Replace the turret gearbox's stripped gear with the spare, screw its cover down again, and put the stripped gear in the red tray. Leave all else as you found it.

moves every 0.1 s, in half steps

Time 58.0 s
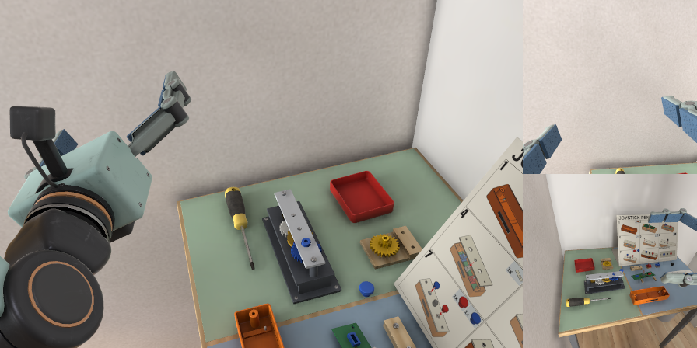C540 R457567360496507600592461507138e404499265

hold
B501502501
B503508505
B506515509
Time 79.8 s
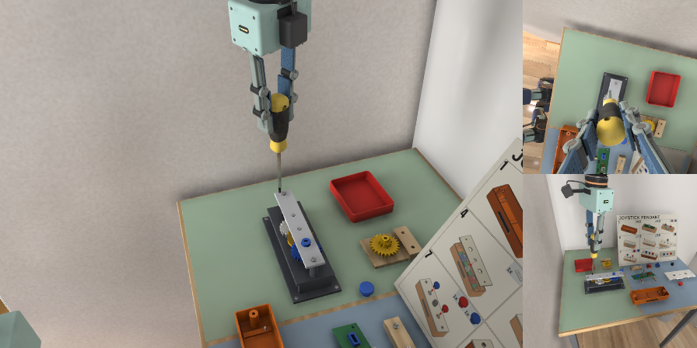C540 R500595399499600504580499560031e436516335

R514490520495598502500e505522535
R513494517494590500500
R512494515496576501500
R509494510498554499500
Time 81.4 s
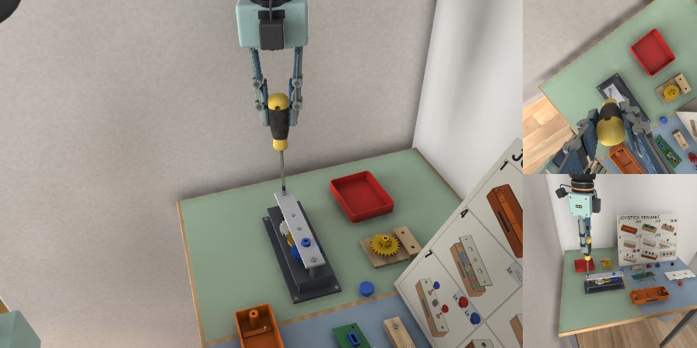C540 R501600406500600500599500490031e437523346

R501514498
R501510498
hold
R500508500
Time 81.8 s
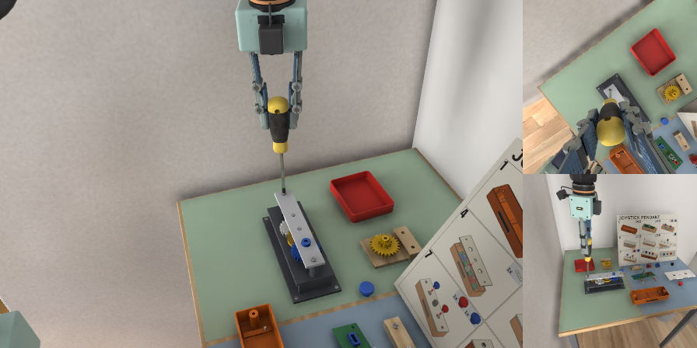C540 R501601405500600501600500490031e437522346

hold
hold
R500508500500456500500
R500510500500410500500
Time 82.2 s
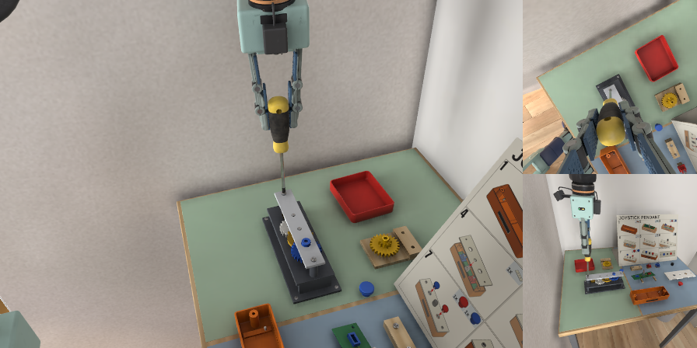C540 R501601406501600500599499513031e437522345

R501510498500394500500
R499506497500392500500
R499506497500392500500
R501506498498392499500
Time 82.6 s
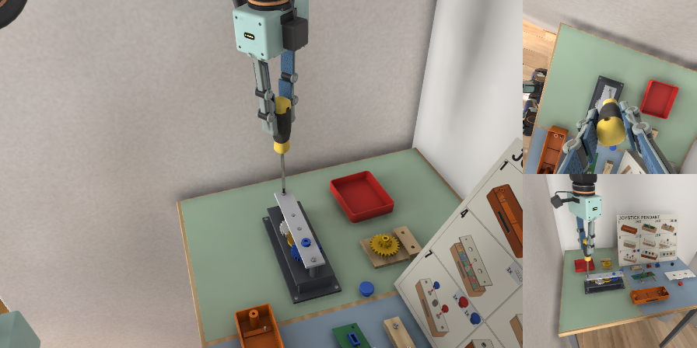C540 R501601405501600501559499581031e440521342

R501506498498392499500
R501506498500392500500
R499506497499392502500
R498506499497392501500
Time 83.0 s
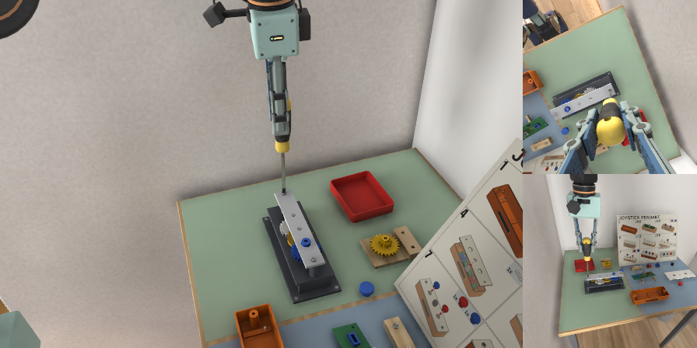C540 R501601405501600501482500598031e443521339

R498506499498392499500
R498506495500390500500
R500506494499392502500
R499506496497392501500
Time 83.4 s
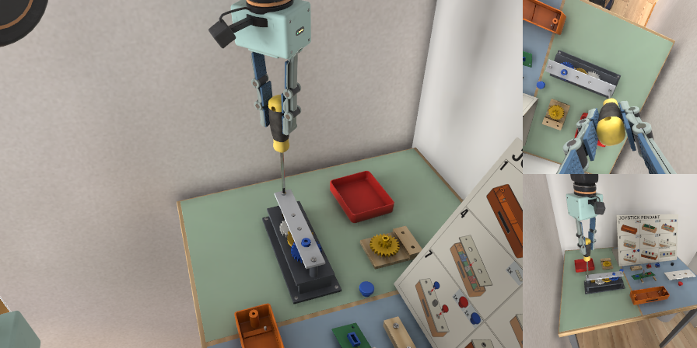C540 R501601405501600501416500554031e445520336

R501506496497392501500
R502504494497392501500
R503504492497392501500
R504504495497392501500
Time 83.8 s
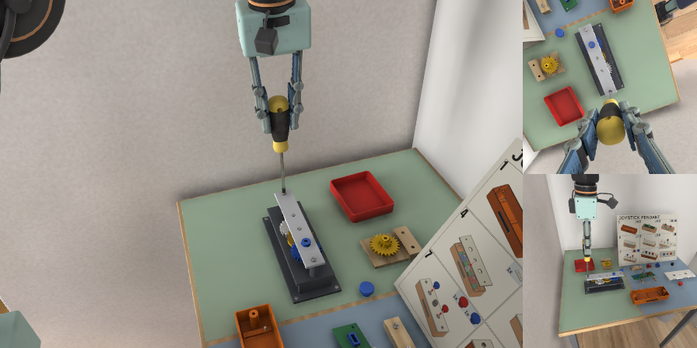C540 R501601404501600501403501475031e449521333

R506504496498392499500
R505504498498394499500
R506504500498392499500
R506504502498392499500
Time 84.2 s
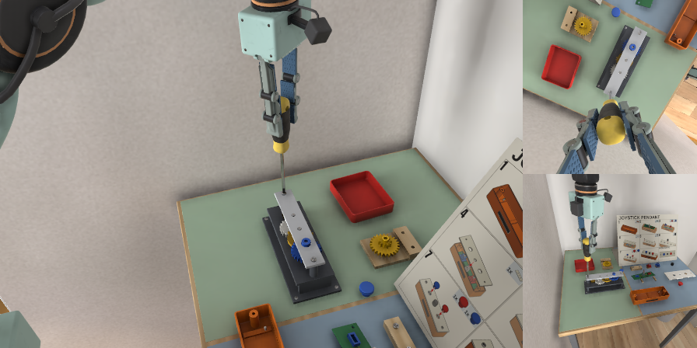C540 R503601404500600501451501413031e453523331

R506504502498392499500
R504504501498398499500
R504504501498436499500
hold
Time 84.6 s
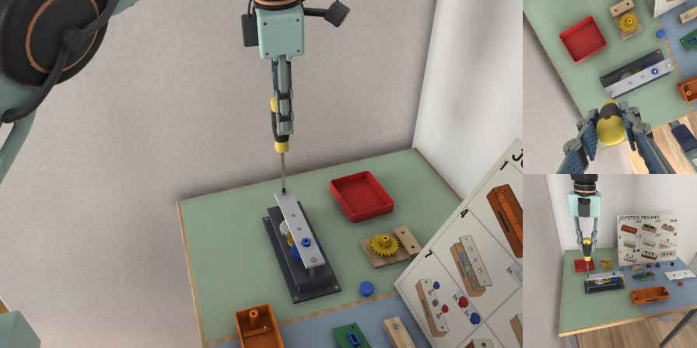C540 R503601405500600501506501400031e457525330

hold
hold
R501496498
R500490500498508499500
R499490497497546501500
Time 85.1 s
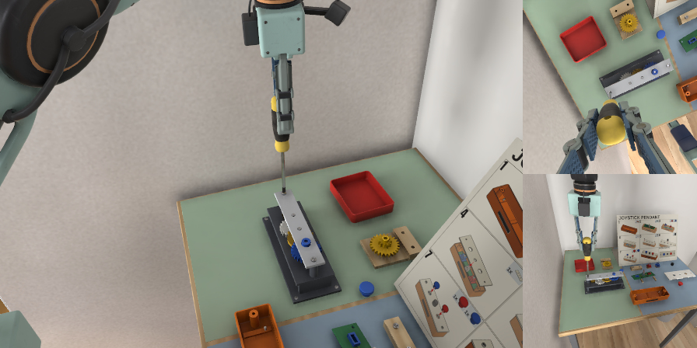C540 R503600405500600500505500400031e457525330

R497496497499586502500
R498500495500606500500
R496500494500608500500
R495500496499610502500
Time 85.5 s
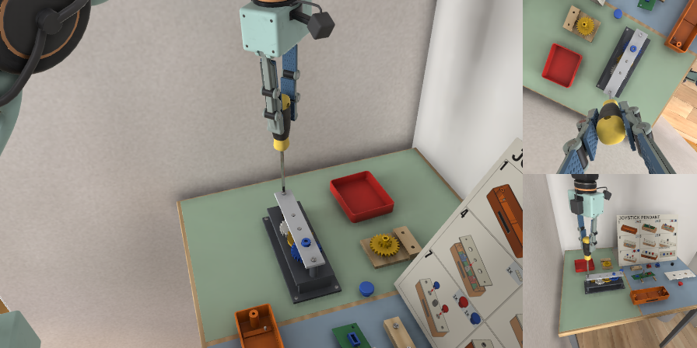C540 R502600404500600500437500422031e453523331

R494500498499608502500
R494498500500610500500
R494498500500610500500
R494500500499610502500
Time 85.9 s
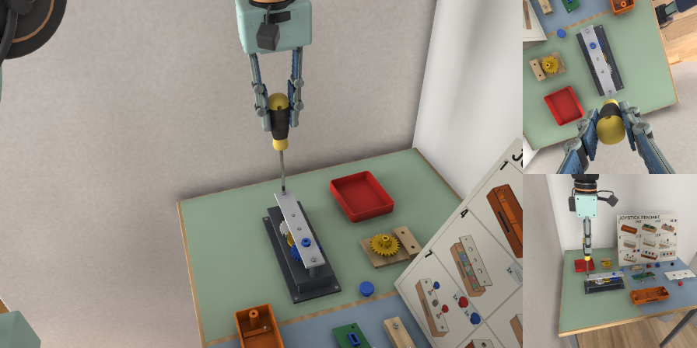C540 R501600404500600500400500494031e449521333

R496500501499608502500
R495500502500610500500
R494500504500608500500
R496500505500610500500
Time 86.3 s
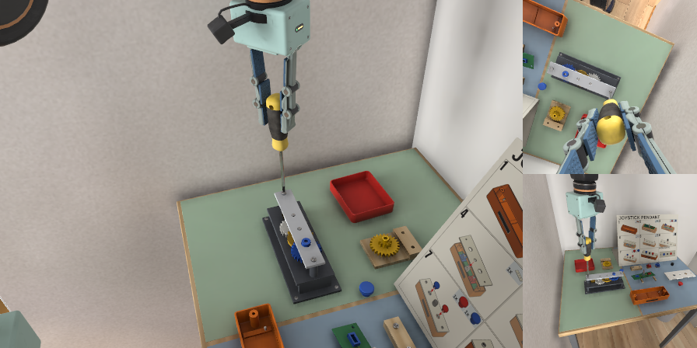C540 R500600404500600500428500569031e445520336

R498500506499610502500
R500500506499608502500
R500500506500610500500
R500500506500610500500
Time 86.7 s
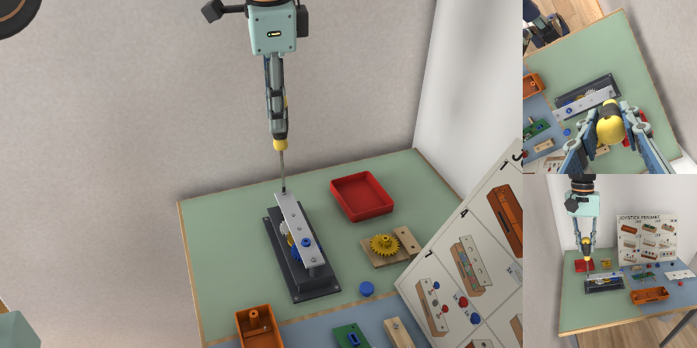C540 R500600406500600500503500600031e442521340

R502498505500610500500
R505500504500608500500
R505500504500608500500
R505500504500610500500
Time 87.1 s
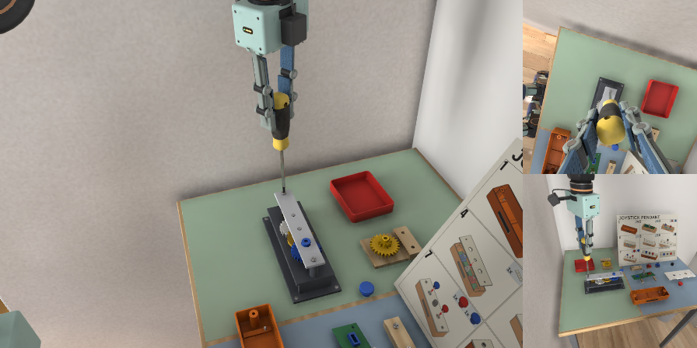C540 R501600407500600500576500565031e440522343

R506500502500608500500
R506500500500608500500
R504502499500602500500
R502510501500562500500
